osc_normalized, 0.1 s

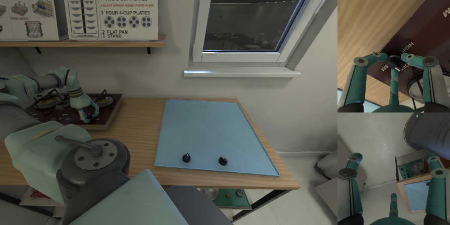R 346 -318 303, 0 0 -100, 0 100 0, 142, tips 0 -82 147, 71 41 147, -71 41 147. L 58 751 86, 0 0 -100, -54 84 0, 36, tips 0 27 145, 22 -12 145, -24 -12 145. Base. Head 50 40. Camera 76 67 558, 49 59 -65, 77 -64 0

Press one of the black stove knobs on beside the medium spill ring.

[0.000, 0.000, 0.000, 0.000, 0.000, 0.000, -1.00, 0.000, 0.000, 0.000, 0.000, 0.000, 0.000, 0.000, 0.000, 0.000, 0.000, 0.000, 0.031, 0.000, 0.000, 0.000, 0.49, 0.000, -0.008, 0.000, 0.000, 0.000, 0.000, 0.000, 0.000, 0.000, 0.000, 0.000, 0.000, 0.000, 0.000]
